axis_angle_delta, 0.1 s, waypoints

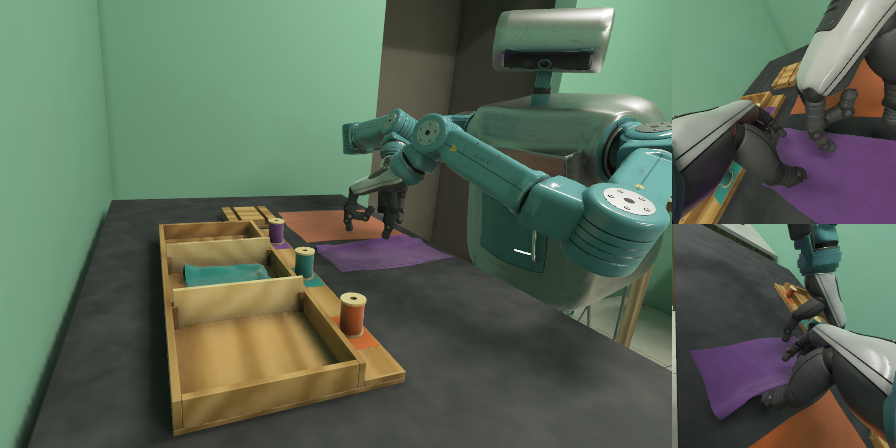R 455 -34 860, -5 15 -99, 77 64 5, 38, tips 15 10 125, 15 83 125, 7 44 74. L 539 9 860, -5 -15 -99, -75 66 -6, 38, tips 15 -10 124, 15 -83 125, 7 -43 74. Base. Camera 906 694 1087, -39 -88 -28, -92 38 7

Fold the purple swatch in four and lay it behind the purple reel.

right position: 1.7 0.3 0.0; rotation: 0.14 0.13 -0.98 16.4; gripper: 3.8; thumb: 0.0 0.1 0.0; index: 0.0 -0.1 0.0; middle: 0.0 0.0 -0.1
left position: -1.9 2.0 0.0; rotation: -0.13 0.14 0.98 17.1; gripper: 3.8; thumb: 0.0 0.0 0.0; index: 0.0 0.0 0.0; middle: 0.0 0.0 0.0
base: 0.0 0.0 0.0
